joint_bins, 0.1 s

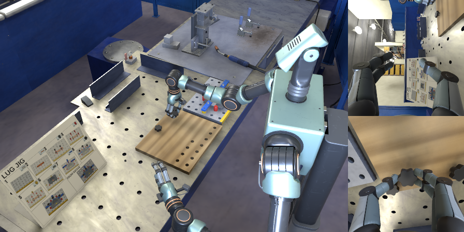R joints 39 14 62 11 -101 -71, 603 -357 55, 0 0 -100, 44 90 0, 30, tips 0 -24 144, 12 23 146, -12 23 146. L joints -15 42 117 125 -32 -85, 501 200 255, 65 -76 2, 5 2 -100, 55, tips 0 37 145, 12 -35 146, -12 -35 146. Torso joints 927. Base. Camera 168 953 1283, 24 -70 -67, -96 -29 -3

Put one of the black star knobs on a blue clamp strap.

120 139 145 139 118 112 31 128 128 128 128 128 128 128 128 128 128 128 128 128 128 128 112 128 128 128 128 128 128 128 128 128 128 128 128 128
